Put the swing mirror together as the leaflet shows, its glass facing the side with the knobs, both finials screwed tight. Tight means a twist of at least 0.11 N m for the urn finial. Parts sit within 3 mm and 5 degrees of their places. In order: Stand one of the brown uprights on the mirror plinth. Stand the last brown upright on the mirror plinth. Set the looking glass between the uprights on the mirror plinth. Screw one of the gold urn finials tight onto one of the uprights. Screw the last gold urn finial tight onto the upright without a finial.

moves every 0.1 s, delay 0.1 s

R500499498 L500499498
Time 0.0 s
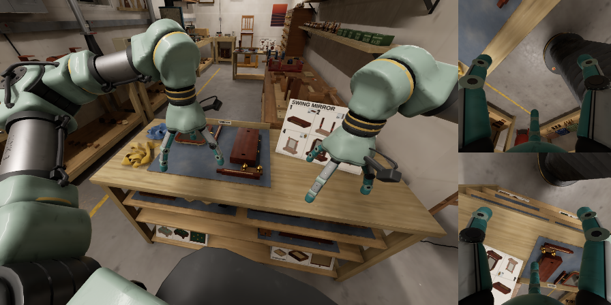C541 R564580315500600500406500535142t500418647i571541647m429541647e619535274 L477573332500600500594500465142t500582647i571459647m429459647e410531326 E521540

B503501498
B509503492
L501499500 B519506483
B529508475
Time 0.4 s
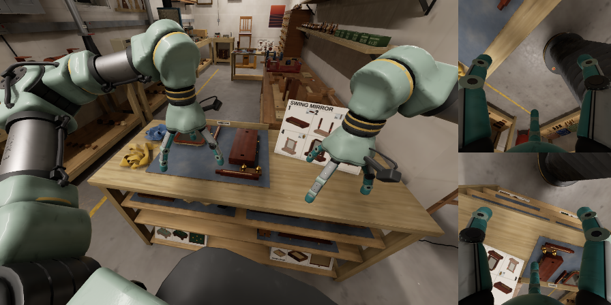C540 R564580316500600500406500535142t500418647i571541647m429541647e620535276 L478573333500600501594500465142t500582647i571459647m429459647e410531328 E521540

B538510468
B544512462
B549514457
B552514455
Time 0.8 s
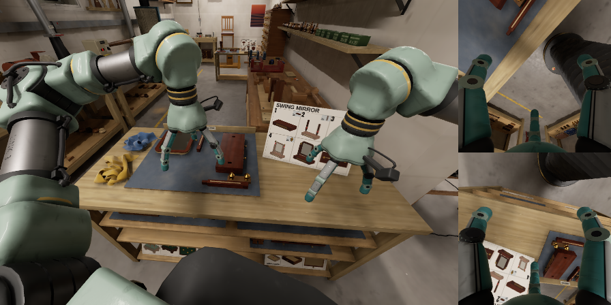C541 R565580316500600499406500535142t500418647i571541647m429541647e618535274 L478573333500600500594500465142t500582647i571459647m429459647e408531322 E521540

B553514454
R501498497 B551514455
B548513458
B543512463
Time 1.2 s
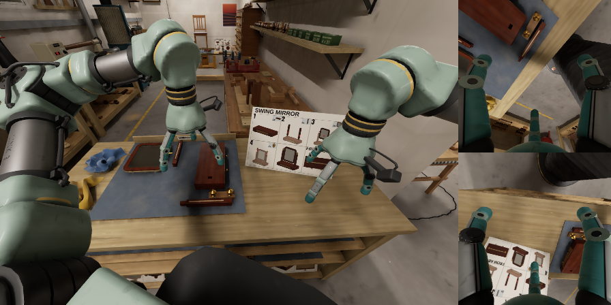C541 R564580315500600499406500535142t500418647i571541647m429541647e620535273 L478573332500600500594500465142t500582647i571459647m429459647e410531325 E521540

B536510469
B527508475
B518505484
B508503493
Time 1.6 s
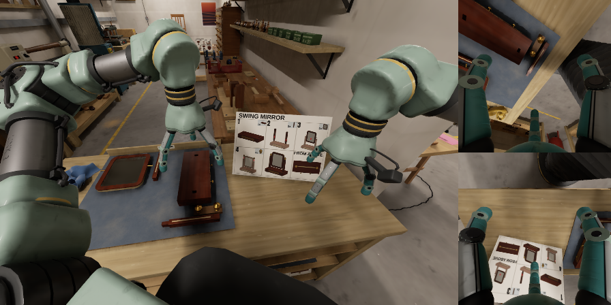C541 R564580314500600499406500535142t500418647i571541647m429541647e619534272 L477573331500600500594500465142t500582647i571459647m429459647e409531324 E521540

hold
hold
hold
hold
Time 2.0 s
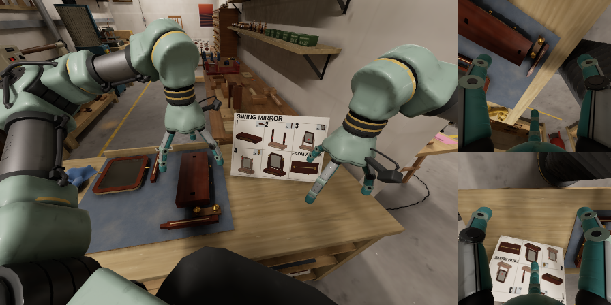C541 R564580315500600500406500535142t500418647i571541647m429541647e620535274 L477573332500600500594500465142t500582647i571459647m429459647e410531326 E521540

hold
hold
hold
hold
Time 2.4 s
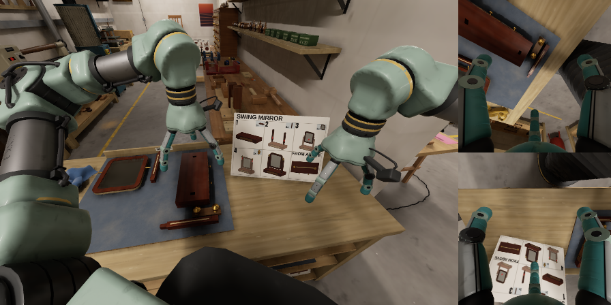C541 R564580315500600499406500535142t500418647i571541647m429541647e619535274 L477573332500600500594500465142t500582647i571459647m429459647e410531325 E521540

R506496495 L498502502500499500500t500497500i497502500m503502500
R514494493 L496508509500498501500t500488500i490506500m510506500
R528489489 L491517520500495502500t500488500i490506500m510506500
R540485484 L488523529500493503500t500490500i491505500m510505500
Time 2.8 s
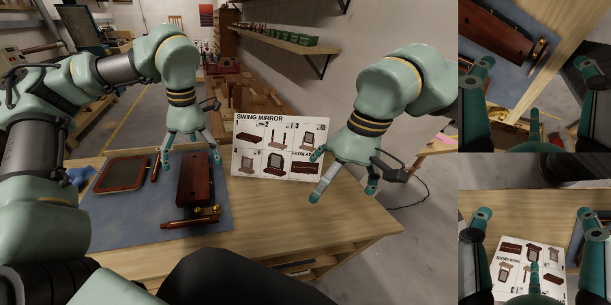C541 R568578314500600500406500535142t500418647i571541647m429541647e622534271 L476576335499600500594501467128t500572647i562464647m438464647e409533326 E521540

R550481479 L484529537500492504500t500494500i490505500m510505500
R556479476 L482533542500491504500t500495500i490505500m510506500
R559478475 L480535544501490504500t500495500i491506500m509506500
R559477475 L479536544501490505500t500494500i491506500m509506500
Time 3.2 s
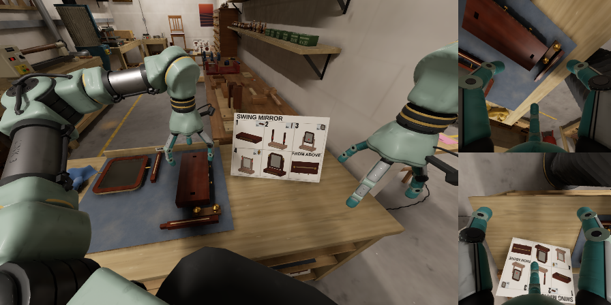C541 R587572307499600500406499535142t500418647i571541647m429541647e632530255 L470587349495600498597505478105t500564647i551470647m449471647e407538326 E521540

R556478477 L479536545501490505500t500493500i490506500m510506500
R550480479 L479536545501490505500t500492500i490505500m509505500
R538485484500500499500 L479536545501490504500t500491500i496502500m504502500
R526489489 L479536545502490504500t500491500i497502500m503502500
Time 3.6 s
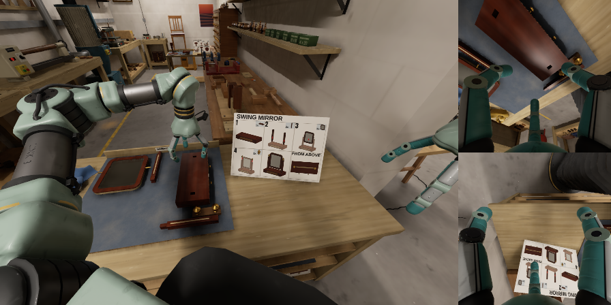C541 R605565300499600500406499535142t500418647i571541647m429541647e637527241 L462600366489599498599511490084t500554647i541476647m459476647e409543328 E521540

R514494494 L480536545502490504500t500491500i498501500
L479536545502490505500t500499500i493504499m507504499
L480536545502490505500t500488498i480511495m520511495
L480536545502491505500t500495499i495503499m505502499
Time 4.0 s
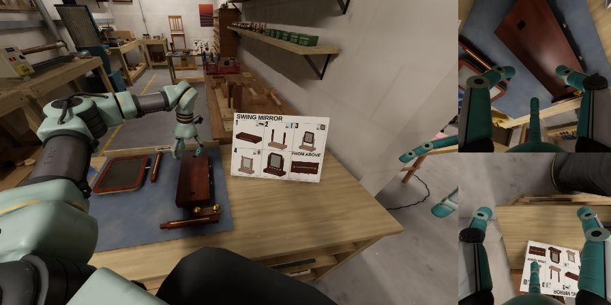C541 R609564299500600500406500535142t500418647i571541647m429541647e638526238 L455611380485599497599515500072t500548647i536479646m463479646e413548331 E521540

L481534542502491504500t500499500i506497501m494496501
L483529537502492504500
L487522528502494503500
L492515519502496502500i503498500
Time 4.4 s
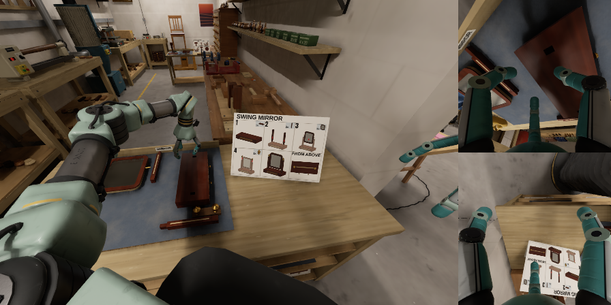C541 R609564299500600500406500535142t500418647i571541647m429541647e638526238 L448624395479598496597521512072t500545647i538478647m462478647e425556336 E521540

L496507510
hold
hold
L500499498
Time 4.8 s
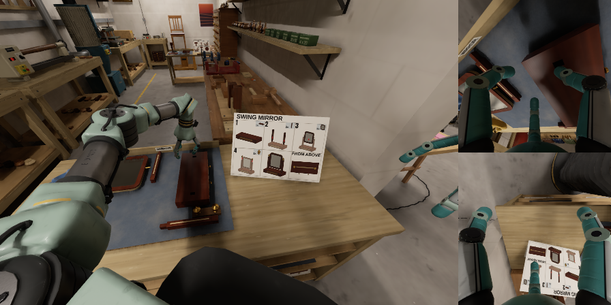C541 R608564299500600500406500535142t500418647i571541647m429541647e638526238 L447626398479598497597522514074t500545647i539477646m461477647e427557337 E521540

hold
hold
hold
R499498498 L500497498
hold
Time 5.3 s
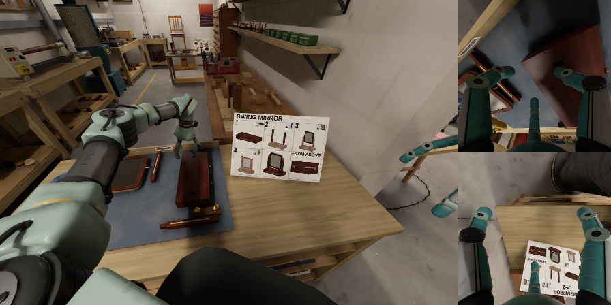C541 R609564299500600500406500535142t500418647i571541647m429541647e638526238 L447627398479598497597522514074t500545647i539477646m461477647e427557337 E521540

hold
R500498498
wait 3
L500500499
L500503499
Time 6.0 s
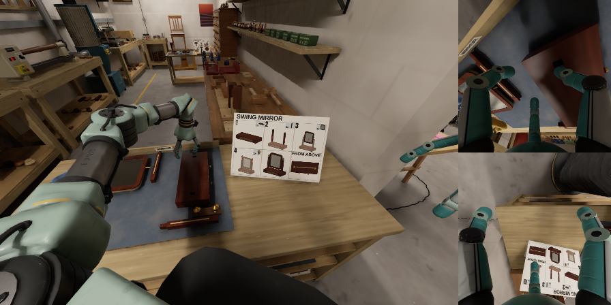C541 R609564298500600500406500535142t500418647i571541647m429541647e638526238 L447626398479598497597522514074t500545647i539477646m461477647e427557337 E521540

L500507499
L499510499
L500512499
L500511499
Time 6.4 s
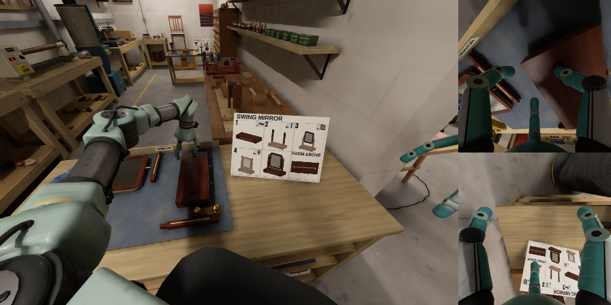C541 R609564298500600500406500535142t500418647i571541647m429541647e638526238 L447629398479598497597522514074t500545647i539477646m461477647e428559337 E521540

L500509499
L500506499
hold
hold
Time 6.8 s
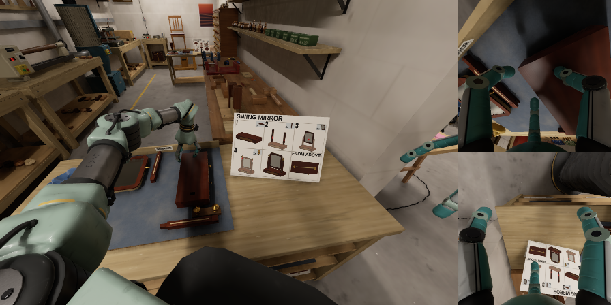C541 R609564298500600500406500535142t500418647i571541647m429541647e638526238 L447633399479598497597521514074t500544646i539477646m461477647e428561337 E521540

hold
L497500498
L494500498
R499499499 L490500497t500502500
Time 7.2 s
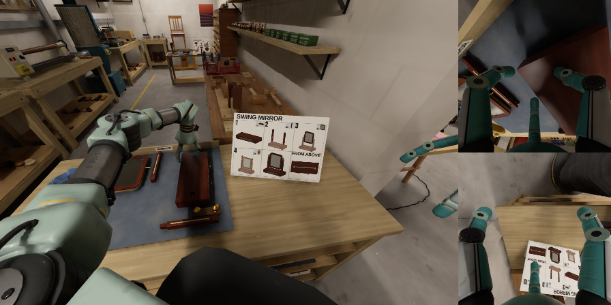C541 R609564298500600500406500535142t500418647i571541647m429541647e638526238 L446633398479598497597521514074t500545647i539477646m461477647e428561337 E521540

L486500497
L483500496t500499500
L481500496500499501500t500496500
L479500496t500492500
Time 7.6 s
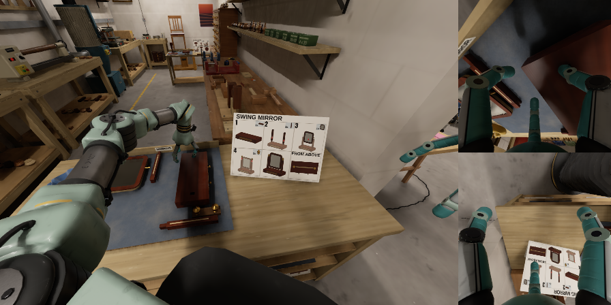C541 R608564298500600500406500535142t500418647i571541647m429541647e637526238 L443633398480598497597521514079t500552647i539477646m461477647e425561337 E521540

L479501496t500490500
L478501496t500489500
L479500496t500488500
L479500496t500487499
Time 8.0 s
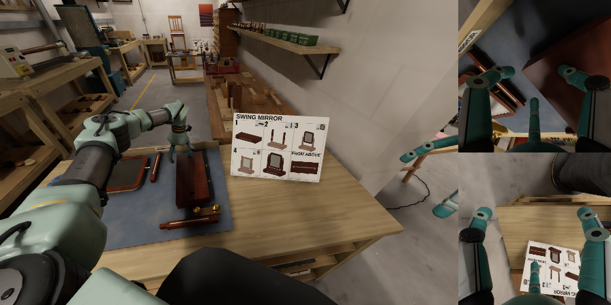C541 R608564298500600500406500535142t500418647i571541647m429541647e637526238 L437633397479598497597521514077t500550647i539477646m461477647e420561335 E521540

L479500496t500488499
L481500496t500488499
L484499497t500489499
hold
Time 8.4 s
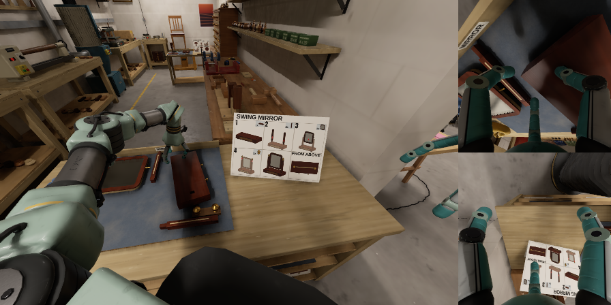C541 R608564298500600500406500535142t500418647i571541647m429541647e638526238 L432633396479598497597521514075t500546647i539477646m461477647e418560334 E521540

L494498498t500491498
L499495499
L502491500
L504484500t500495499
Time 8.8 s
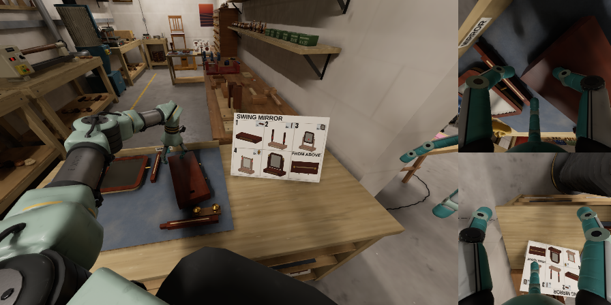C541 R608564298500600500406500535142t500418647i571541647m429541647e638526238 L431633396479598497597522514072t500541646i539477646m461477647e417560333 E521540

L504479499t500498500
L503478499t500504501
L501481498t500507501
L500487498
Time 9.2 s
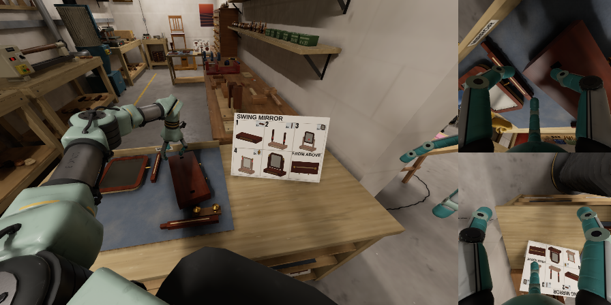C541 R608564298500600500406500535142t500418647i571541647m429541647e638526238 L432626396478598497597522514071t500541646i539477646m461477647e417556334 E521540

L500493498t500504500
Lt500502500
hold
hold
L503499493
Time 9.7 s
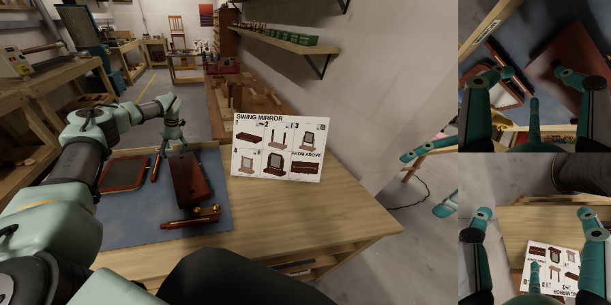C541 R608564298500600500406500535142t500418647i571541647m429541647e638526238 L432624396478598497597522514074t500545646i539477646m461477647e417555333 E521540

L506499486
L510499473
L514499462
L519500452
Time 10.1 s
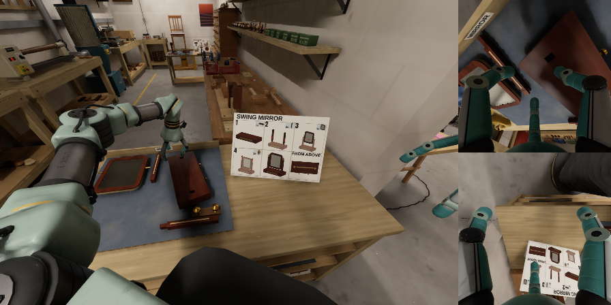C541 R608564298500600500406500535142t500418647i571541647m429541647e638526238 L435625391478598497596522514074t500545646i539477646m461477647e414555332 E521540

L522500446
L523501444
L523501443500501499500
L523501443e487507492
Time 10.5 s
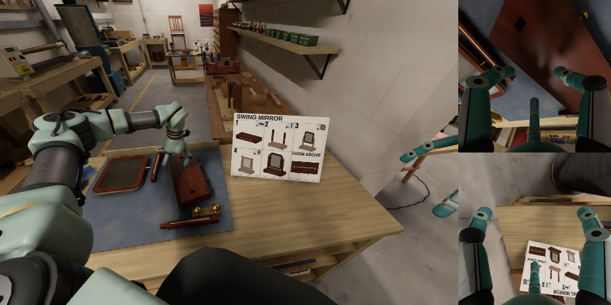C541 R609564298500600500406500535142t500418647i571541647m429541647e638526238 L444625371478598498597522514074t500545646i539477646m461477647e403555326 E521540

L523501443
L521501446
L519500452
L514500462
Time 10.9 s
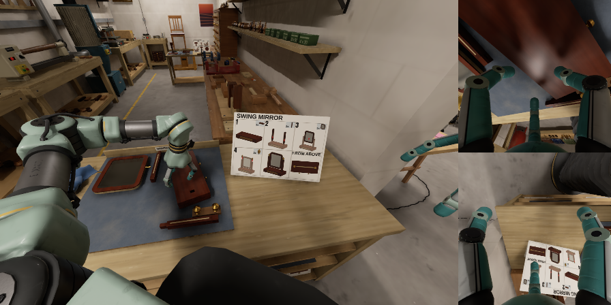C541 R609563299500600500406500535142t500418647i571541647m429541647e638525238 L451625352479598498597521514074t500545646i539477646m461477647e400556324 E521540

L511500474
L506500486
hold
L500499497
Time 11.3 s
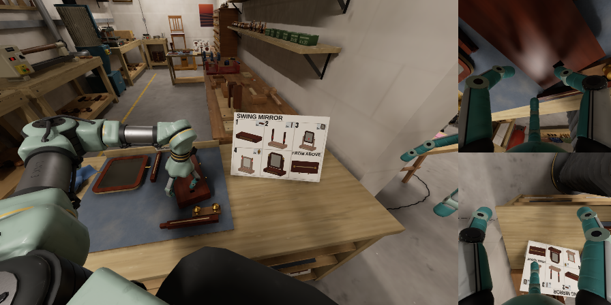C541 R609563299500600500406500535142t500418647i571541647m429541647e638525238 L454626346479598498597521514074t500545646i539477646m461477647e400557324 E521540

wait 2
L499501499
L499503499
L499507499499500501500
L499510499
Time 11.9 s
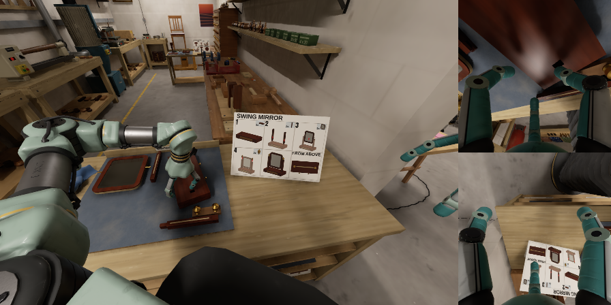C541 R609563299500600500406500535142t500418647i571541647m429541647e638525238 L454626345479598497597521514074t500545646i539477646m461477647e400557324 E521540

L500511499
L500511499
L500509499
L500506499
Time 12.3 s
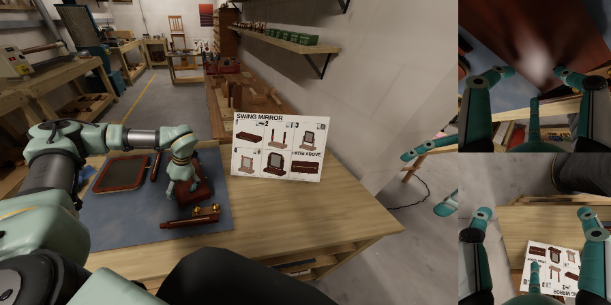C541 R609563299500600500406500535142t500418647i571541647m429541647e638525238 L454630345478598496597522513074t500545646i539477646m461477647e401559325 E521540

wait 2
L499501499
hold
Lt500502501
hold
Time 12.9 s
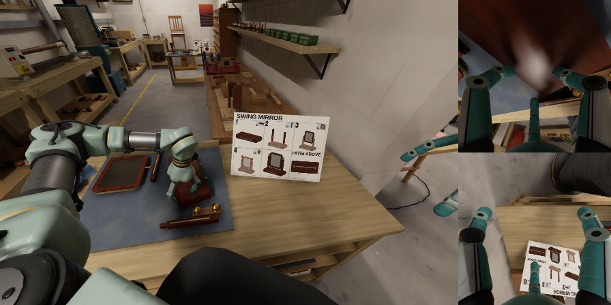C541 R609563299500600500406500535142t500418647i571541647m429541647e638525238 L454632346479598497597521513073t500544646i539477646m461477647e401560325 E521540

L497500498
L494500498t500503501
L489500497
L485500497
L482501497t500499500
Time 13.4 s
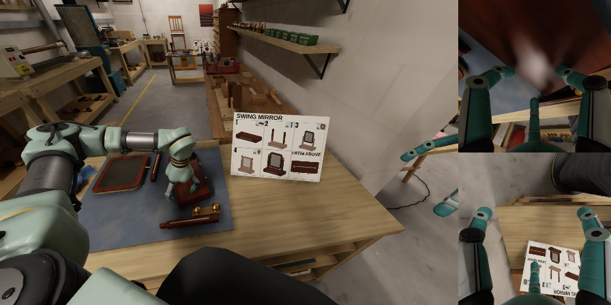C541 R609563299500600500406500535142t500418647i571541647m429541647e637525238 L452632345479598497597521513077t500549647i539477646m461477647e400560324 E521540

L480501497t500495499
L478501496t500491499
L477501497t500487499
L477501497t500486499
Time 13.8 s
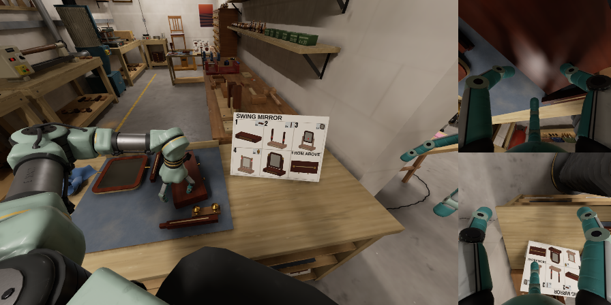C541 R608563299500600500406500535142t500418647i571541647m429541647e637525238 L446632344479598497597521512080t500554647i539477646m461477647e394560319 E521540

L478501498t500484499
L478501498t500483499
L479501498t500484499
L478501498t500485499
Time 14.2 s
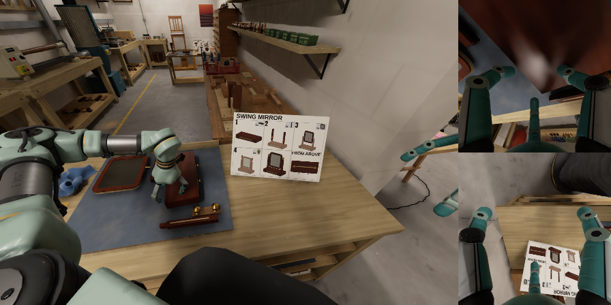C541 R608563299500600500406500535142t500418647i571541647m429541647e637525238 L441632343479598497597521512076t500548647i539477646m461477647e391559317 E521540

L479500498t500488499
L479500498t500488499
L481500498
L486501498t500491498
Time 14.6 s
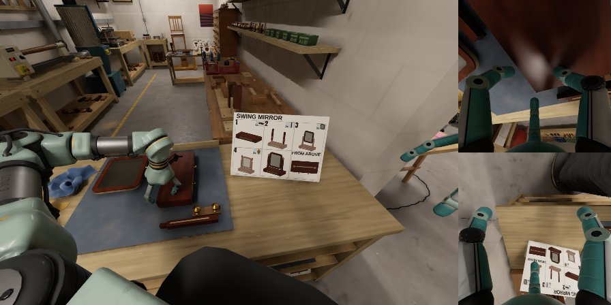C541 R608563299500600500406500535142t500418647i571541647m429541647e637525238 L435632343479598497597521513073t500543647i539477646m461477647e386559312 E521540

L491500498
L496499499t500496499
L500496499
L502488499t500495500
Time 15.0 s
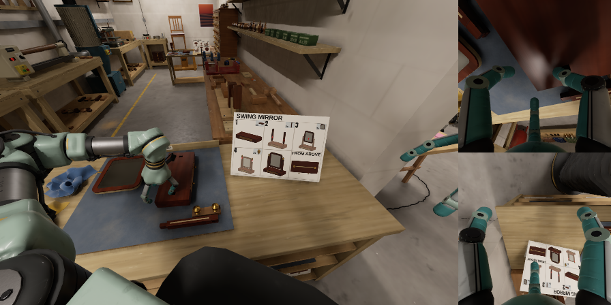C541 R609563299500600500406500535142t500418647i571541647m429541647e637525238 L433631343479598497597521513072t500542646i539477646m461477647e385559310 E521540

L503481499t500496500
L502478499t500499500
L502480499t500505500
L501487499t500506500
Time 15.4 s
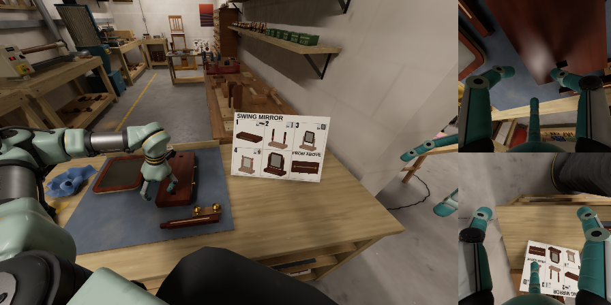C541 R609563299500600500406500535142t500418647i571541647m429541647e638525238 L434626342479598497597522513070t500539646i539477646m461477647e386557311 E521540

hold
hold
hold
L502499506501497499500
L504499514502493497500
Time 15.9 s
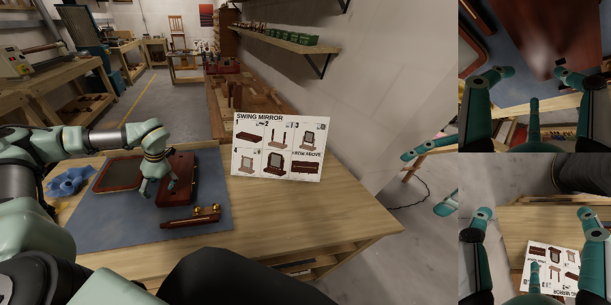C541 R609563299500600500406500535142t500418647i571541647m429541647e638525238 L435624343478598497597522513074t500544646i539477646m461477647e386556311 E521540

L508499528503486494500
L511500539504480491500
L515500551505474489500
L517501558505470488500
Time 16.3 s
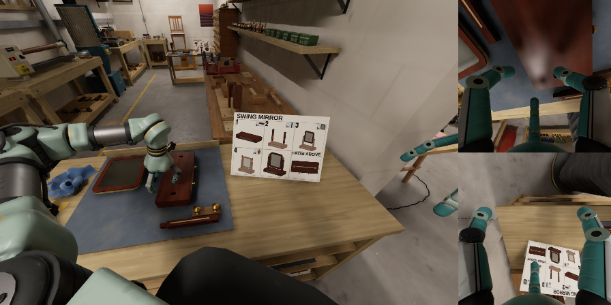C541 R609563299500600500406500535142t500418647i571541647m429541647e638525238 L437624351485599497595516527074t500544646i539477646m461477647e388557313 E521540

L518500562504469487500
L517501562503468487500
L517500562502468487500
L517501561501468487500
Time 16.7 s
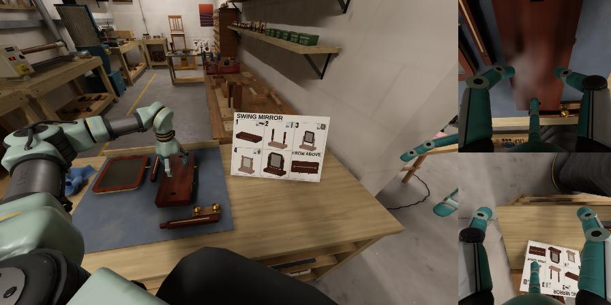C541 R609563299500600500406500535142t500418647i571541647m429541647e638525238 L443625372500600498580501560074t500544646i539477646m461477647e396560320 E521540

L517500558500471487500
L515500552499474488500
L512500540499480491500
L508500527499485494500
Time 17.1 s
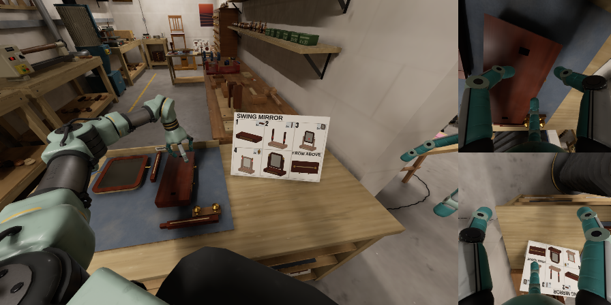C541 R609563298500600500406500535142t500418647i571541647m429541647e638525238 L449625393516599500553491585074t500544646i539477646m461477647e408563329 E521540

L504499513500492497500
L502498504
hold
hold
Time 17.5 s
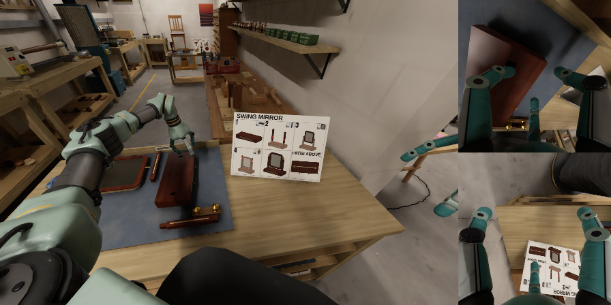C541 R608563298500600500406500535142t500418647i571541647m429541647e638525238 L451626400521598502540490591074t500544646i539477646m461477647e415564332 E521540

hold
L500501499
L500504499
L500507498
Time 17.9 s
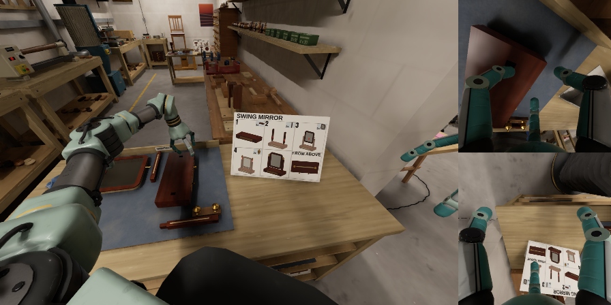C541 R608563298500600500406500535142t500418647i571541647m429541647e638525238 L451626401521598502540489591074t500544646i539477646m461477647e415564332 E521540

L500510498
L500511498
L500511498
L500509499
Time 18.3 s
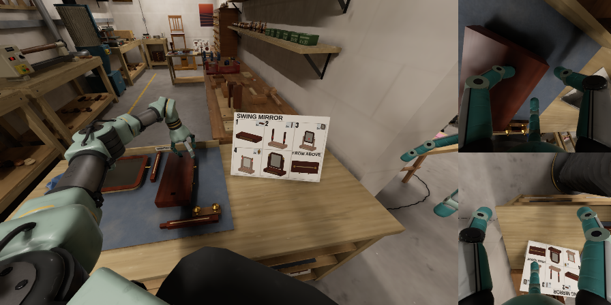C541 R608563298500600500406500535142t500418647i571541647m429541647e638525238 L451630400521598502540489591074t500544646i539477646m461477647e416566332 E521540

L500506499
hold
L500502498
hold
